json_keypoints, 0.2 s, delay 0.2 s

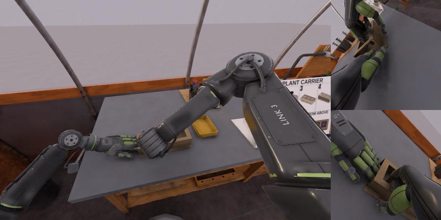R 391 -5 831, 1 0 -100, 100 3 1, 24, tips 15 20 124, 15 74 125, 6 44 75, -10 40 66, -21 39 59. L 423 121 769, 6 -19 -98, -6 98 -19, 29, tips 55 -104 74, 27 -143 97, 4 -154 101, -17 -145 97, -40 -123 86. Base. Camera 103 -18 1284, 75 -16 -64, -21 -98 0
{"right": {"points": [390.0, -4.7, 950.8, 368.6, -5.8, 830.7, 413.1, -4.4, 831.0], "thumb": [15.1, 19.7, 123.9], "index": [15.1, 74.5, 125.4], "middle": [6.0, 43.9, 74.6], "ring": [-10.0, 39.8, 66.0], "little": [-21.4, 38.8, 59.4]}, "left": {"points": [415.5, 143.3, 886.2, 421.4, 145.3, 763.9, 424.2, 96.8, 773.2], "thumb": [55.4, -103.9, 74.2], "index": [27.0, -143.0, 97.1], "middle": [4.4, -153.8, 101.2], "ring": [-17.1, -145.4, 97.2], "little": [-39.6, -122.6, 86.0]}, "base": [0.0, 0.0, 0.000]}

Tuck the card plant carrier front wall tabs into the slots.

{"right": {"points": [396.2, -7.0, 1013.8, 374.7, -7.7, 893.7, 419.1, -6.8, 893.9], "thumb": [15.2, 19.5, 123.8], "index": [15.2, 74.1, 125.2], "middle": [5.6, 43.4, 74.4], "little": [-21.1, 38.8, 59.6]}, "left": {"points": [415.6, 138.5, 877.2, 419.7, 143.2, 756.1, 421.5, 108.8, 759.7], "thumb": [55.2, -103.5, 74.3], "index": [26.9, -136.9, 103.1], "middle": [6.2, -126.7, 123.3], "ring": [-17.0, -145.5, 97.1], "little": [-39.7, -123.1, 84.4]}, "base": [0.1, 0.0, 0.000]}
